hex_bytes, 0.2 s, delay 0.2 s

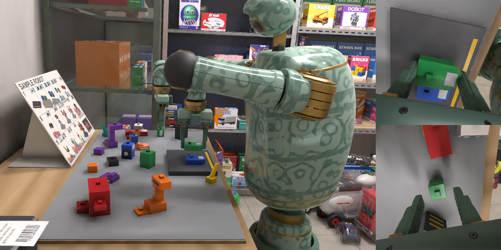R -98 343 1354, 0 100 0, -19 0 98, 47. L 35 346 1071, 0 100 -1, 100 0 6, 62. Base. Camera 416, 1 25 97, 100 -5 0

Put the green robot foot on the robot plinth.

80080080080080080091C7FE7FF81C80080080087A800800800
